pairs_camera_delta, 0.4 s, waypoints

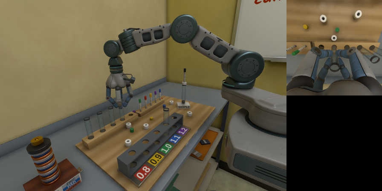R -111 43 711, 5 93 36, -99 8 -7, 19, tips 0 -18 157, 19 0 157, 0 20 158, -19 0 157. Base. Camera 424, -6 -93 -36

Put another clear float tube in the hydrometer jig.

position x=+56 y=-36 z=-28 rotation rx=+0.0 ry=+0.1 rz=-0.1 grip=-15 thumb thumb_x=+0 thumb_y=+11 thumb_z=-5 index index_x=-17 index_y=+0 index_z=-9 middle middle_x=+0 middle_y=-18 middle_z=-10 ring ring_x=+17 ring_y=+0 ring_z=-9 | base forward=+0 left=+0 turn_left=+0.0
